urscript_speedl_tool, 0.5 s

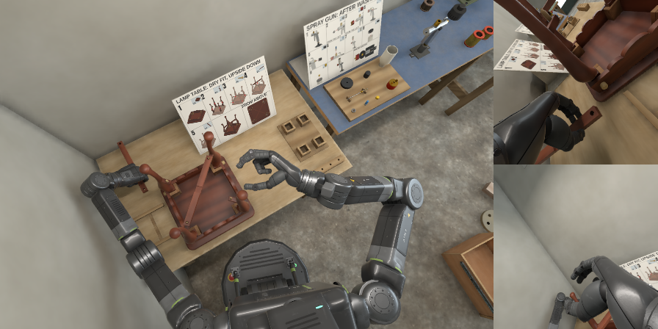R -3 652 185, -94 20 -26, -31 -24 92, 40, tips 15 19 124, 24 74 126, 6 74 125, -10 40 66, -21 40 59. L -448 1090 284, -15 98 12, -84 -6 -54, 16, tips 15 -31 124, 24 -63 125, 6 -63 126, -10 -42 56, -22 -42 51. Base. Camera 1181, 0 95 31, 100 0 0

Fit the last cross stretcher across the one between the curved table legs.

speedl(in_tool([-0.057, 0.058, -0.042, -0.07, 0.03, -0.01]), a=5) # right
rq_move(149) # right
set_thumb([0.000, 0.000, 0.000]) # right
set_index([0.000, 0.000, 0.000]) # right
set_middle([0.000, 0.000, 0.000]) # right
set_ring([0.000, 0.000, 0.000]) # right
set_little([0.000, 0.000, 0.000]) # right
speedl(in_tool([-0.057, -0.004, -0.220, -0.21, -0.40, -0.31]), a=5) # left
rq_move(251) # left
set_thumb([0.000, 0.000, 0.000]) # left
set_index([0.000, 0.000, 0.000]) # left
set_middle([0.000, 0.000, 0.000]) # left
set_ring([-0.002, -0.003, -0.003]) # left
set_little([0.000, 0.000, 0.000]) # left
set_base([0.000, 0.000, 0.000])
